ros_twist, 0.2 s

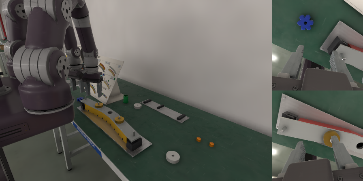R 324 72 122, 0 -1 -100, 56 -83 1, 58. L 298 226 109, 0 -2 -100, 35 -94 2, 58. Base. Camera -27 -653 453, 63 69 -37, 74 -67 2

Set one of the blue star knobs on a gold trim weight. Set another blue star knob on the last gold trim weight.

right_twist: {linear: {x: -0.006, y: 0.277, z: -0.001}, angular: {x: -0.01, y: 0.00, z: 0.72}}
right_gripper: {position: 0.058}
left_twist: {linear: {x: -0.036, y: 0.246, z: -0.021}, angular: {x: -0.02, y: -0.01, z: 0.43}}
left_gripper: {position: 0.058}
cmd_vel: {linear: {x: 0.000, y: 0.000}, angular: {z: 0.00}}
